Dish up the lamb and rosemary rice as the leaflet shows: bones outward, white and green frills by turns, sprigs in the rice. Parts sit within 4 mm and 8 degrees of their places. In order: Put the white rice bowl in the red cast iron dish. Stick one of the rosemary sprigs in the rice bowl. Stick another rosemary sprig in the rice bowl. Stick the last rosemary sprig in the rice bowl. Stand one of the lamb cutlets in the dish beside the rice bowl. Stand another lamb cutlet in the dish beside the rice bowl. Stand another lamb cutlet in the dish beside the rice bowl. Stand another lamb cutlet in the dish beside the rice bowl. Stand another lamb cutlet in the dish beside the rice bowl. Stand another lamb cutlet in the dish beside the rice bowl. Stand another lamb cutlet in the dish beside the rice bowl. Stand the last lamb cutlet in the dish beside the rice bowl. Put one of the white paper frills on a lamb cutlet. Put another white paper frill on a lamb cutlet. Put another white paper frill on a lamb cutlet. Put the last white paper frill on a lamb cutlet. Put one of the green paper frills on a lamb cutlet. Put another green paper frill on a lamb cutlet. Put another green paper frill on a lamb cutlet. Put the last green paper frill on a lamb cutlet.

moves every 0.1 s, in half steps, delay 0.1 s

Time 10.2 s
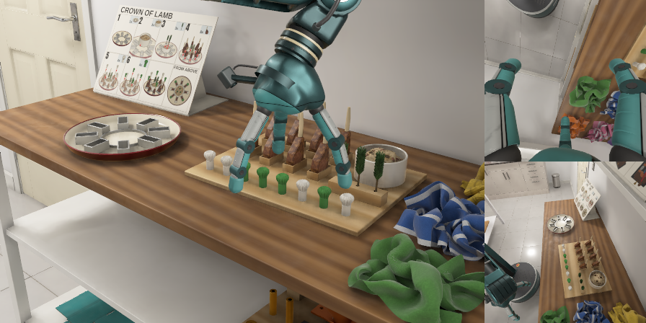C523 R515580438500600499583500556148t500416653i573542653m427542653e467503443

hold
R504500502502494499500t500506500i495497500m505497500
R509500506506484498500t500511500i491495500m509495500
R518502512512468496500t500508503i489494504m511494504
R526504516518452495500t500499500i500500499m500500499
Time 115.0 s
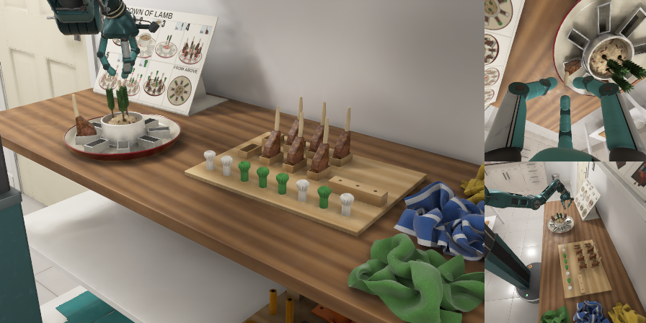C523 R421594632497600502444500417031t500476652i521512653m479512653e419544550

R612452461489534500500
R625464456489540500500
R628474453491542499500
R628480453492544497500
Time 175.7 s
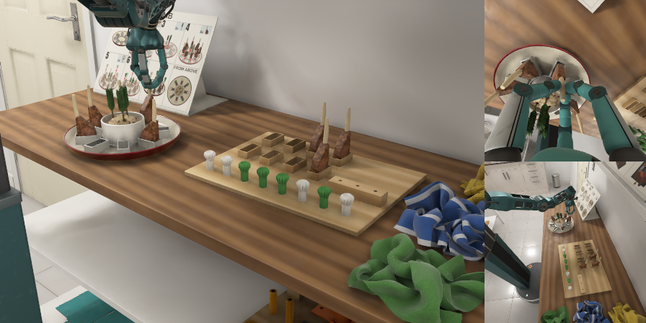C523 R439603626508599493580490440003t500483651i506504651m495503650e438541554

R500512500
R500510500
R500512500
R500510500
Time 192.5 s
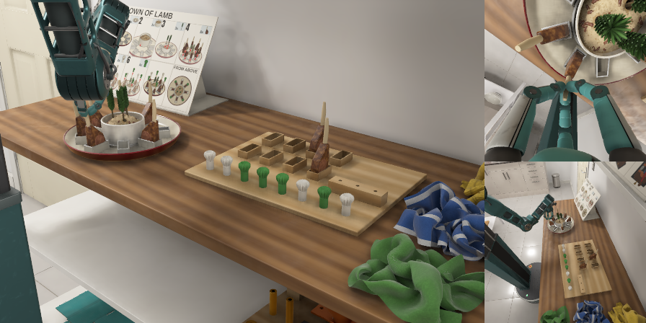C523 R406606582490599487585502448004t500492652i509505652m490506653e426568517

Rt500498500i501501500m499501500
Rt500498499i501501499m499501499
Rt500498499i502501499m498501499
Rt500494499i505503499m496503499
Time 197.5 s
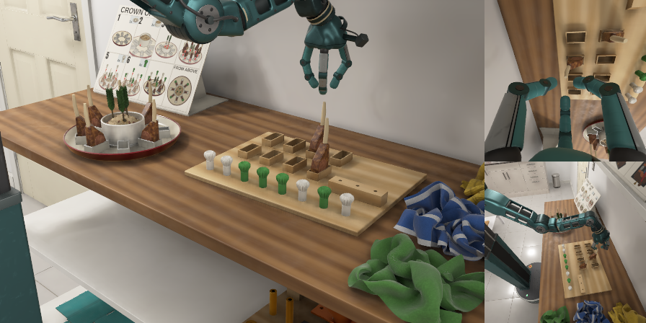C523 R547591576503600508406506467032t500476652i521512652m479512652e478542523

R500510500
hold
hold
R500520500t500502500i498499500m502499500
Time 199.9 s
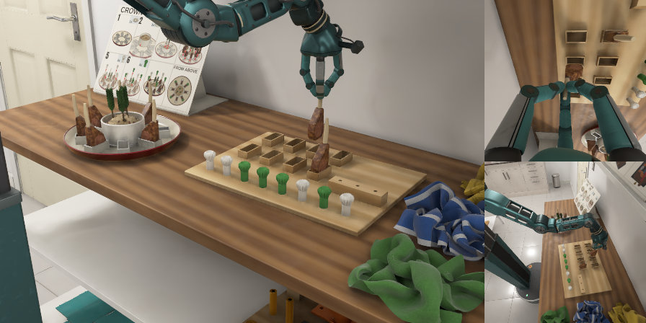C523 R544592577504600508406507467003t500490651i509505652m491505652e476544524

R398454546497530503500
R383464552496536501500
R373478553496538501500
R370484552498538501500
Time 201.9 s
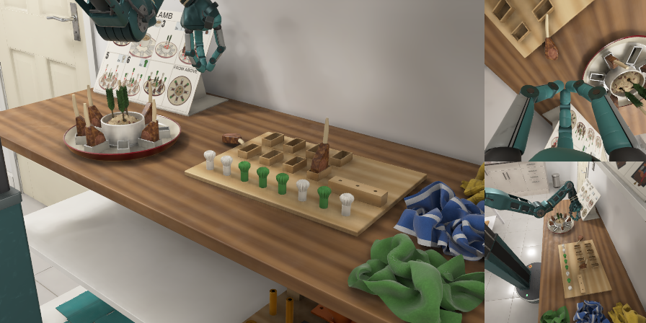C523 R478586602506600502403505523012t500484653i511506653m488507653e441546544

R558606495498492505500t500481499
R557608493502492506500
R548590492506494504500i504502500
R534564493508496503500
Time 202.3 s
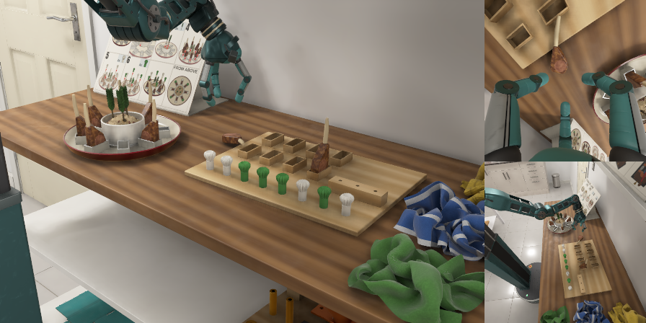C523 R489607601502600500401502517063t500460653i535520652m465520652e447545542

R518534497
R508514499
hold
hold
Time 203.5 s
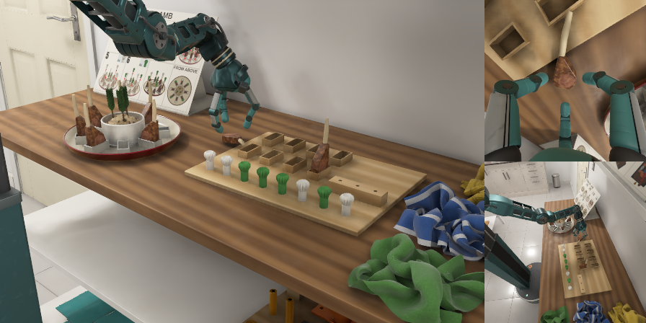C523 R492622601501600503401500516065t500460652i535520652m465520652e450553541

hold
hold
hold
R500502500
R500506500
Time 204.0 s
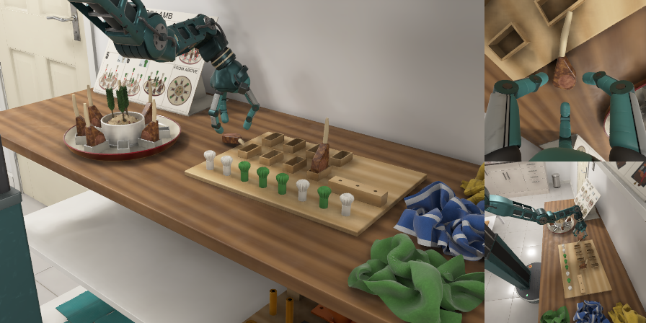C523 R492622600501600503401500516065t500460652i535520652m465520652e450554541

R501508497497500499500
R500510496
R499510498
R499514498
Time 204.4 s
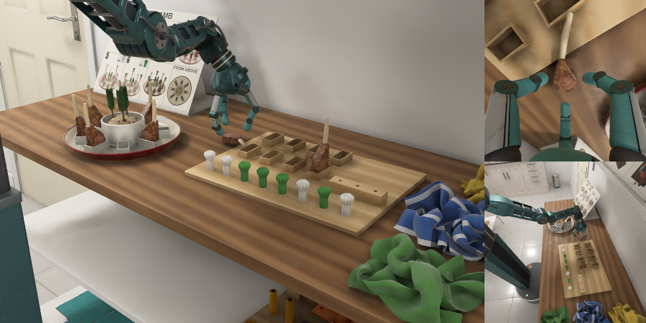C523 R493623600501600502401501516065t500460652i535520652m465520652e450553542

R500512500
R500512500
R500512500
R500512500
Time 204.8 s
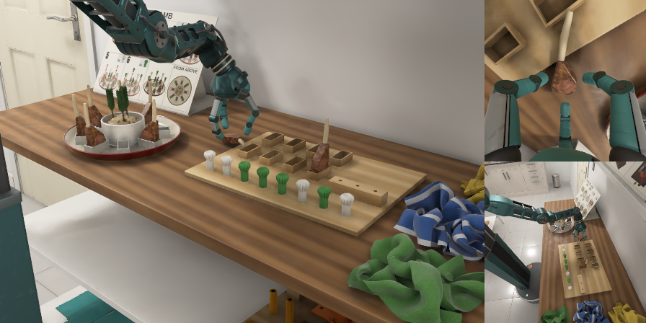C523 R492626600501600502401501516065t500460652i535520652m465520652e450553542

R500512500
R500512500
R501512502
R500512500
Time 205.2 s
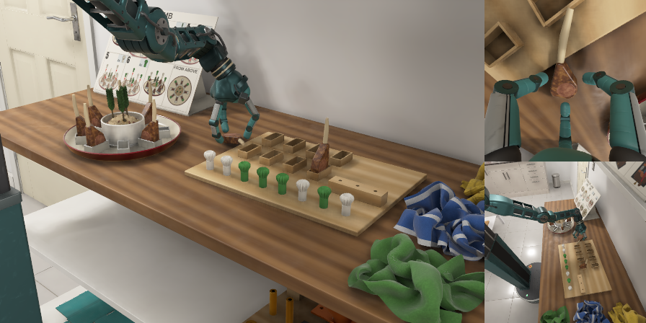C523 R492628600501600502401501516065t500460652i535520652m465520652e450551543

hold
hold
Rt500499500
hold
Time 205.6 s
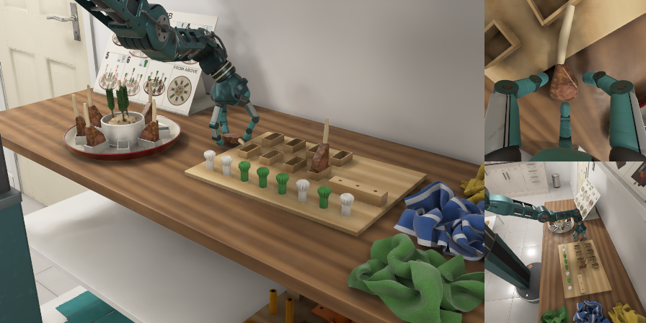C523 R492630600501600502401501516065t500460652i535520652m465520652e451550544

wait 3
R501502497
Rt500499500
hold
Rt500498501
hold
Rt500504500i496498500m504498500
R501500497500500500500t500505500
Rt500505500i496498500m504498500
Rt500505500i496498500m504498500
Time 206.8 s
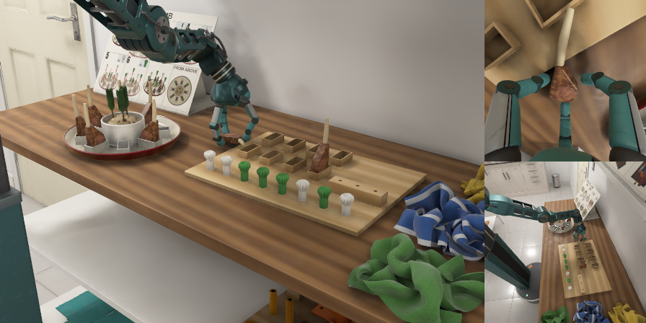C523 R493630599501600502401501515058t500464652i532519652m467519652e451551543

R501498502500500500500t500505500i496498500m499500500
Rt500505500i496498500
Rt500505500i496498500m499501500
Rt500505500i496498500
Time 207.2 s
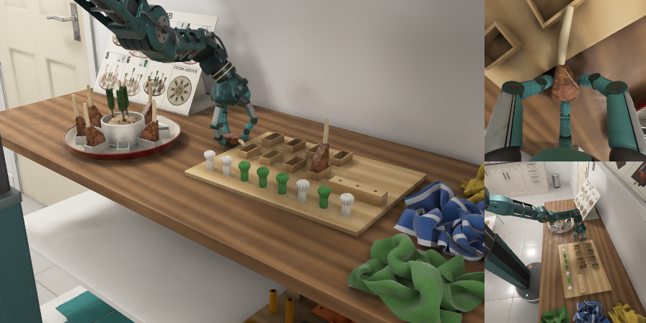C523 R493630600501600502401501515051t500469653i529517652m468519653e451551544

Rt500504499i495497499m506497499
Rt500508497i489493496m512493497
Rt500512495i483490493m518490494
Rt500512495i483490492m515491494
hold
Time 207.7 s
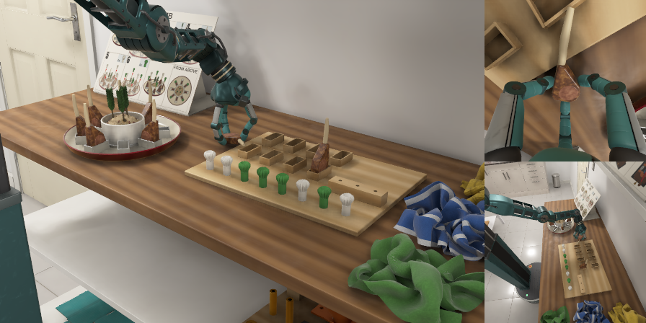C523 R493630600501600502401501515045t500472652i527516652m471517652e451551544

Rm514492495
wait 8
R500482500
R500464500
R501456502506506500500
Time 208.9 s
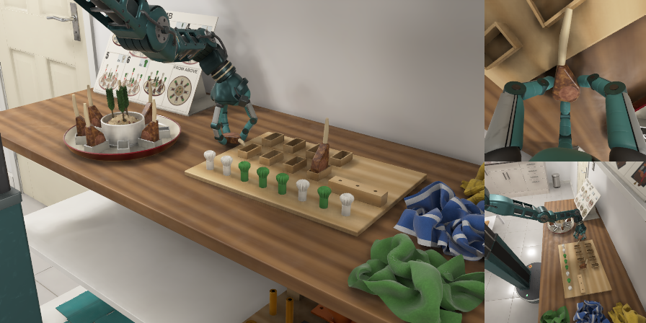C523 R493629600501600502401501515044t500472652i527515652m472516652e450551543

R505462502513514499500
R519470505525526497500
R533476507533536496500i485490493m514493495
R549480498528532494500i485490493m514493495
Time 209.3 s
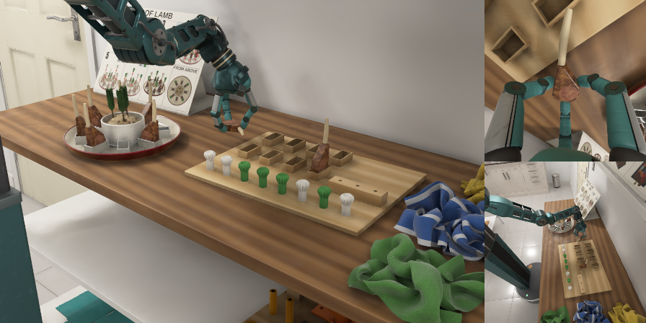C523 R494621601503599511403500525044t500472652i527515652m472516652e450557538

R560480490517520494500i485489493m514493495
R571482479i485489493m514493495
R573484474502504499500i485489493m514493495
R571494473500504500500i485489493m514493495
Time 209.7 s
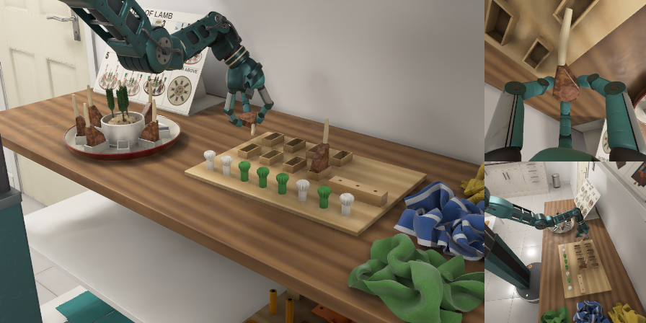C523 R506617599509597524408499540044t500472652i527515652m472516652e453559534

R560506477500504500500i485489493m514493495
R537518486i485489493m514493495
R517526494500502500500i485489493m514494495
R504520499i485489493m514494495
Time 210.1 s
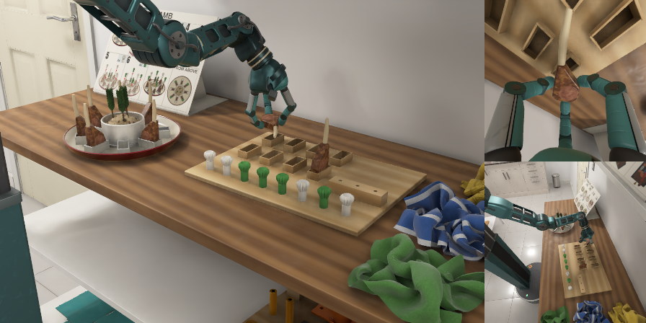C523 R518618595509597523409499542044t500472652i527515652m472516652e460556534

R500508500i485489493m514494495
Ri485489493m514494495
Ri485489493m514494495
Ri485489493m514494495
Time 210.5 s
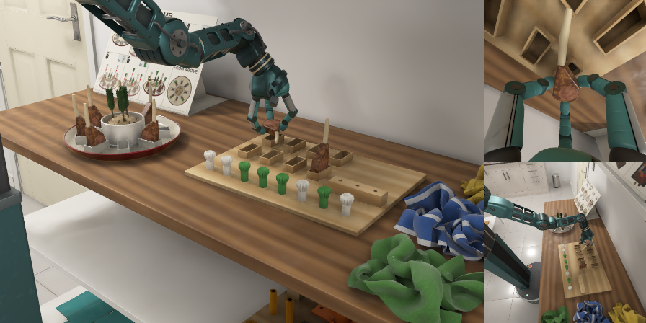C523 R518620595510597523409499543044t500472652i527515652m472516652e461555534

R502504499i485489493m514494495
R504508499i485489493m514494495
R504512499i485488493m514494495
R502512499i485488493m514494495
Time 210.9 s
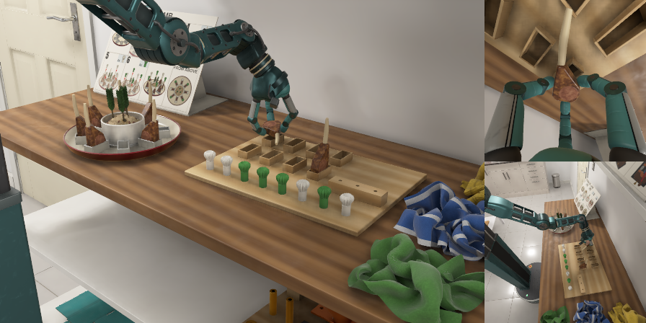C523 R519621594510597523410499543044t500472652i527515652m472516652e461555534

R500512500i485488493m514494495
R500512500i486489494m514494496
R500500500i486489494m514494496
Ri486489494m514494495
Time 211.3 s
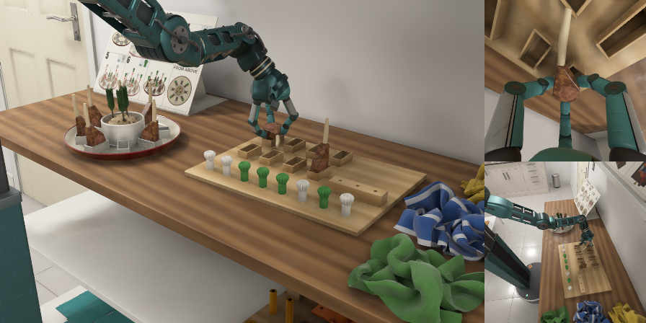C523 R519623594510597524409499542044t500472652i526515651m471517652e461554535

Ri485488493m514494495
Ri485488493m514494495
Ri486489494m514494496
Rt501511496i486489494m514494496
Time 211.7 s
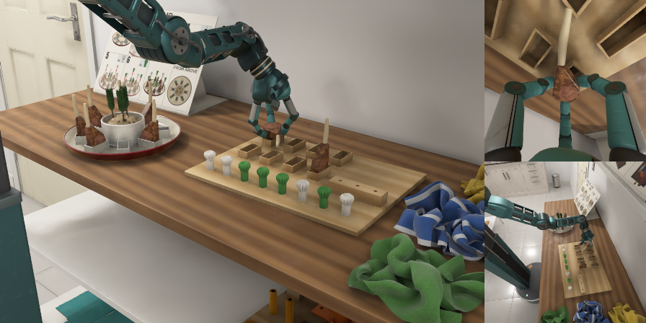C523 R519623595509597523410499543044t500472652i526515652m471516652e461554535

Rt500509497i489491496m511496497
Rt500503499i496496499m504498499
Rt500499500i501500500m499500500
Rt500499500
Rt500498500i502501500m499501500
Rt500498500i502501500m498501500
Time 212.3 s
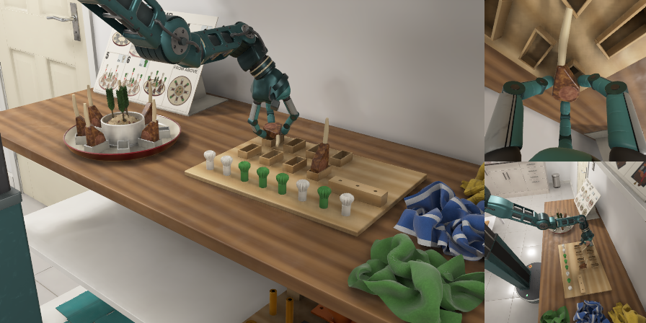C523 R519622594510597523409499542048t500470652i528516652m470517652e461554535

Rt500494500i505503500m496502500
Rt500491500i508505501m494504500
Rt500493500i509505501m496503500
Ri509505501m499501500
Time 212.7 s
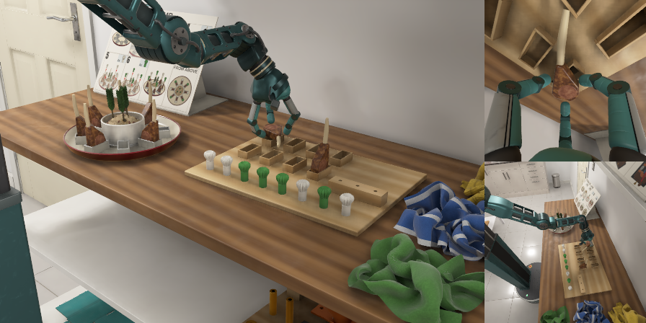C523 R519622595510597523409499542058t500463652i530517651m465520652e461554535

Ri509505501m502499500
Ri508505502m502499500
Ri508504502
hold
Ri507504502
R497502499t500502500i503502502m502499500
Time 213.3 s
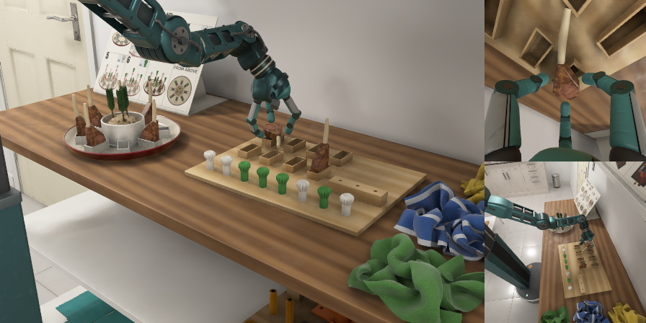C523 R519622595510597523409499542062t500461652i534520652m466520652e461554535

R497488499t500507500i495497501m506496500
R497470499t500512500i490494500m510494500
R501454497504500500500t500512500i489494499m510494500
R503450490510502503500t500507500i489494499m509495500
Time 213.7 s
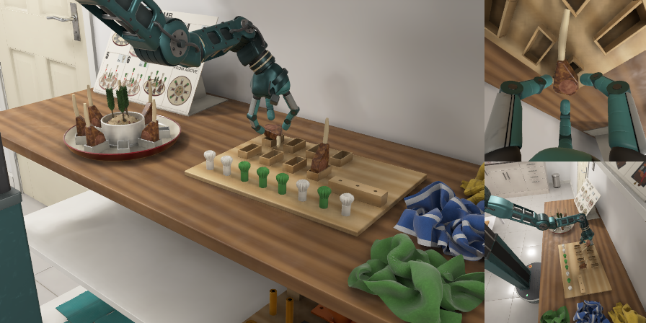C523 R519618594510597523410499543047t500470652i529517653m472516652e461555534

R507462469523506508500t500505500i496497500m504498500
R510476449539510513500i496498500m503498500
R512488427558512512500t500501500i499499500
R509494417570514509500t500505498i493496497m508496497
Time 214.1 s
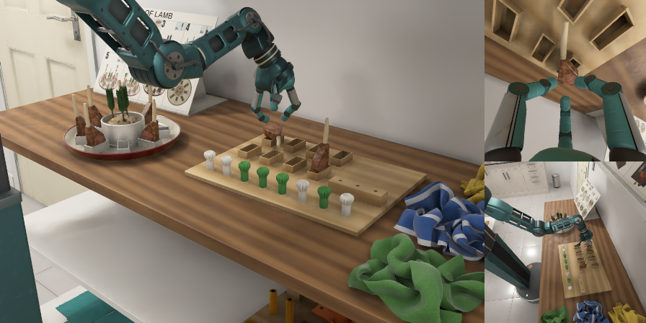C523 R520611588506591542412484545033t500476652i522513652m479512652e460564524

R502504422564516505500t500501500i499500500m501499500
R500510440550514502500t500505499i494497498m506497498
R500522468530510501500t500498501i502501501m497502501
R501534487i501501501
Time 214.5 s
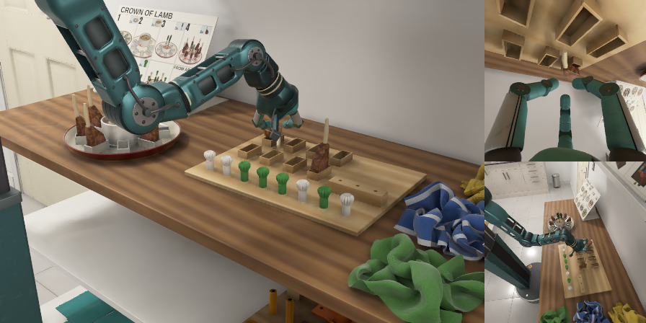C523 R521611574509567574417464543024t500480651i518511651m483510651e451577502

R501526497504502500500
Rm498501501
R499502498
hold
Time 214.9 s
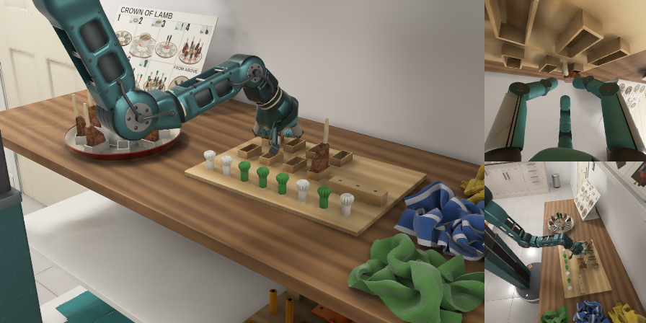C523 R521615574510564576418462543030t500477652i520512652m480512652e448579498

hold
hold
hold
R501500502
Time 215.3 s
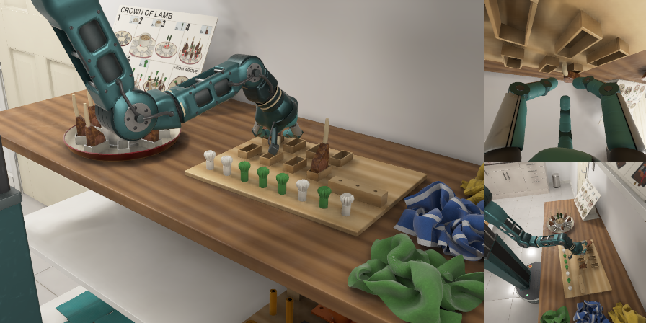C523 R521616574510564576418462543030t500477652i520512652m479512652e448579498

hold
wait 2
R500502500
R499506498
R498510494498500501500
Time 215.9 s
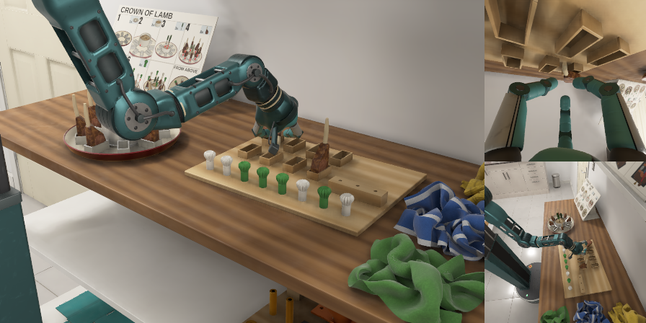C523 R521616574510564576418462543030t500477652i520512652m479512652e448579498

R500512494497502499500
R500512496
R500512500
R500512500
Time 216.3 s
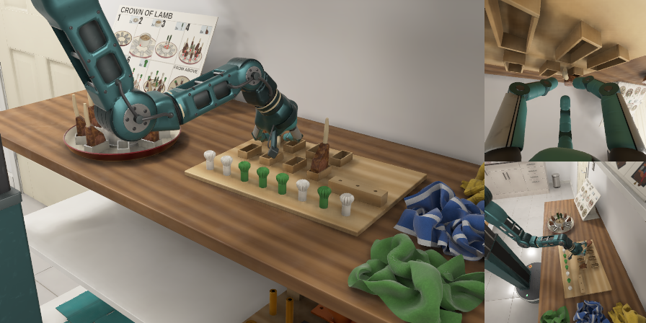C523 R521618573511565575418463544030t500477652i520512652m479512652e448579498

R500510500
R500512500
R500512500
R500512500
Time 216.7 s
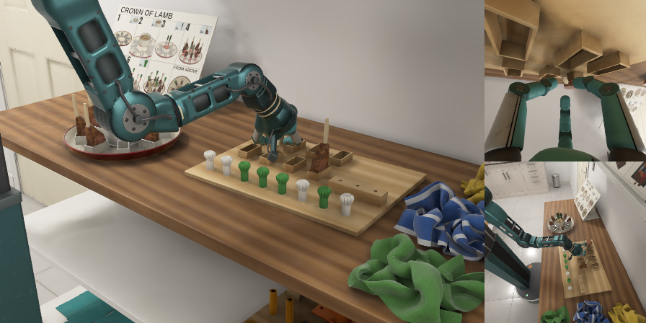C523 R521620573511565575418463544030t500477652i520512652m479512652e447579498

R500512500
R500512500
R500512500
R500512500
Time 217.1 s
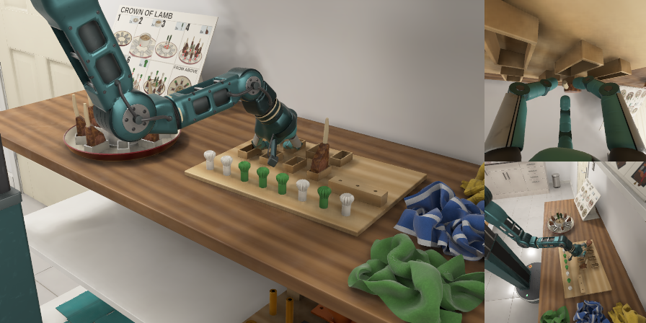C523 R521623573511565575418463544030t500477652i520512652m479512652e447579498

R500508500
R500504500
hold
hold
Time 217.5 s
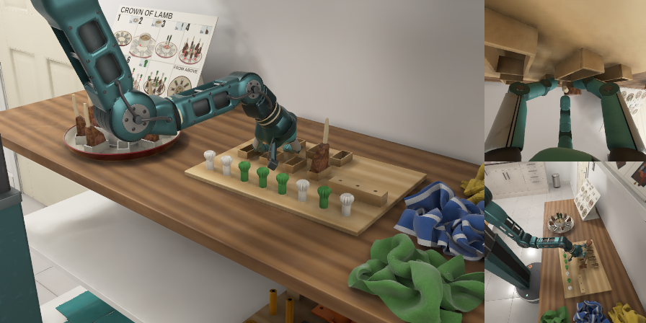C523 R521625573511565575418463544030t500477652i520512652m479512652e447579498

hold
Rt500504500i496498500m504498500
R500498500
Rt500504500m504498500
Rt500504500i496498500m504497500
Rt500504500i496498500m504497500
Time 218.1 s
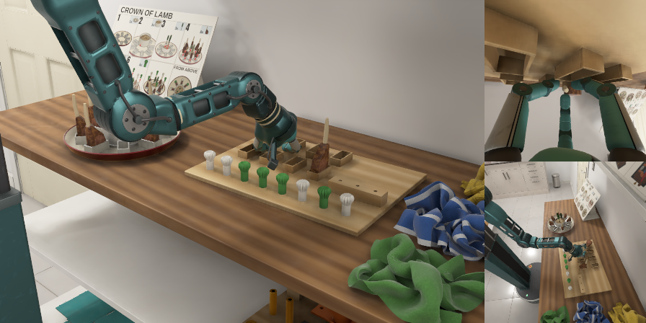C523 R521624573511565575418463544023t500481652i517510652m483510652e447579498

Rt500504500i496498500m504497500
Rt500504500i496498500m505497500
Rt500504500i496498500m505497500
Rt500504500i496498500m505497500
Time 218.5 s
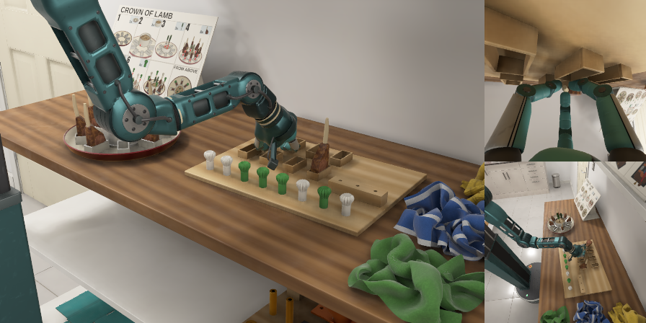C523 R521624573511565575418463544013t500485652i513507652m487507653e447579498

Rt500499500i498499500m501500499
Rt500505497i494496496m507496495
Rt500510494i488493492m513492491
Rt500510495i489494493m512493493
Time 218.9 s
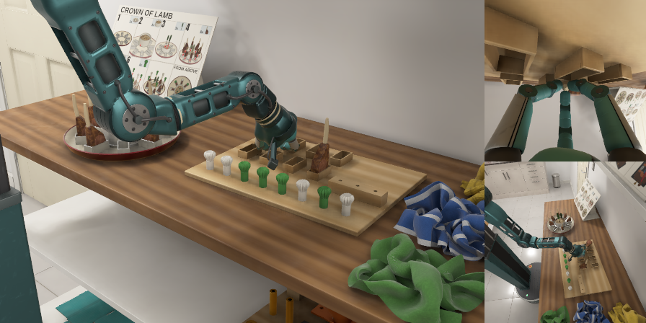C523 R521624573511565575418463544010t500486653i511506653m489506653e447579498

hold
R500500500
R500492500
R500480500
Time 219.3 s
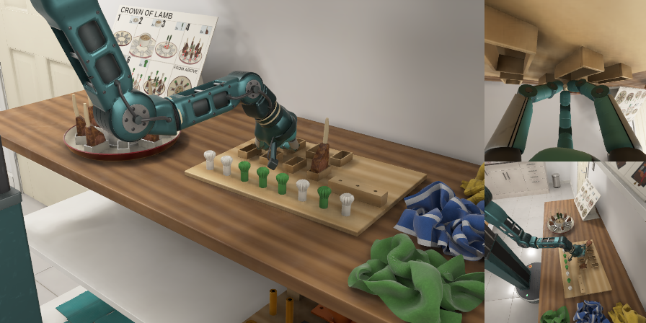C523 R521624573511565575418463544007t500488652i510506652m490506652e447579498

R500464500
R500450500m509494495
R500436500i490494494m508495496
R500426500
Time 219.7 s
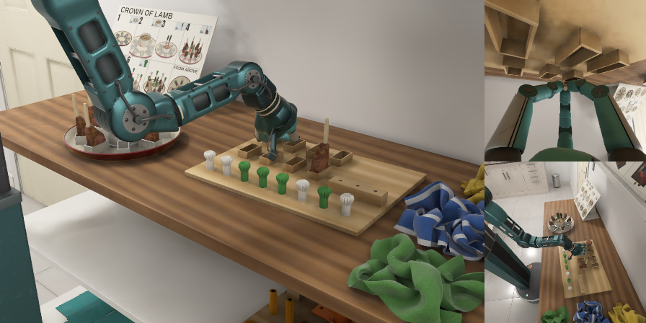C523 R521618573511565575418463544005t500488652i510506652m493504651e447579498

R501420502i490493494m505497497
R501420502t500509496i489492493m506496497
R501430502t500510495i488491492m507495495
R500442500501498502500t500508496i490492494m505497497
